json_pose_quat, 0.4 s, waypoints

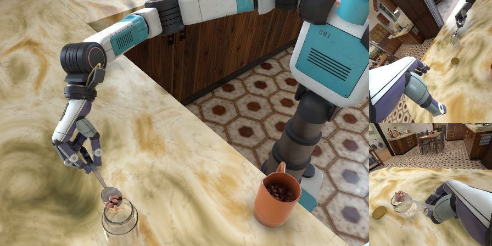R 683 -158 115, -9 68 -72, 99 -1 -14, 7, tips 15 36 122, 23 60 122, 6 56 122, -8 29 64, -17 31 57. L 526 312 285, 0 0 -100, -87 50 0, 93, tips 15 10 122, 21 -103 119, 4 -105 123, -13 -106 119, -28 -102 98. Camera 810 234 658, -48 -48 -73, -75 65 6
{"right": {"position": [0.683, -0.158, 0.115], "rotation": [0.303, -0.678, -0.634, -0.216], "gripper": 0.007, "thumb": [0.015, 0.036, 0.122], "index": [0.023, 0.060, 0.122], "middle": [0.006, 0.056, 0.122], "ring": [-0.008, 0.029, 0.064], "little": [-0.017, 0.031, 0.057]}, "left": {"position": [0.526, 0.312, 0.285], "rotation": [0.000, 0.502, -0.865, -0.001], "gripper": 0.093, "thumb": [0.015, 0.010, 0.122], "index": [0.021, -0.103, 0.119], "middle": [0.004, -0.105, 0.123], "ring": [-0.013, -0.106, 0.119], "little": [-0.028, -0.102, 0.098]}}

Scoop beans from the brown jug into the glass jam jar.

{"right": {"position": [0.683, -0.154, 0.132], "rotation": [0.229, -0.704, -0.657, -0.142], "gripper": 0.000, "thumb": [0.019, 0.053, 0.115], "index": [0.022, 0.051, 0.119], "middle": [0.006, 0.053, 0.121], "ring": [-0.008, 0.029, 0.062], "little": [-0.016, 0.031, 0.058]}}
